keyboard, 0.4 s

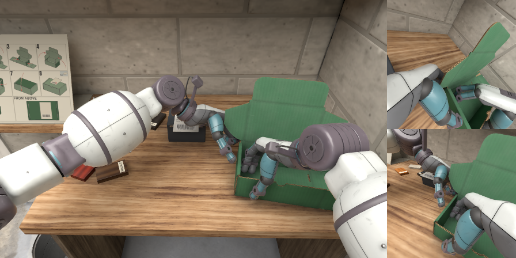R 146 521 407, -33 94 -9, -1 9 100, 70, tips 22 12 153, 30 101 154, 6 104 155. L 121 491 483, 53 51 -68, -56 -38 -73, 57, tips 21 -5 153, 21 -112 154, 8 -54 93. Base. Camera 1379, -1 65 76, 100 1 0

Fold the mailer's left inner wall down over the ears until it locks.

R> r1 x3 thumb -1 1 0 index 1 1 1 middle 0 -2 -1 L> d1 f9 w1 i7 e3 l2 x10 thumb 0 -2 -1 index 1 3 0 middle 0 0 -3
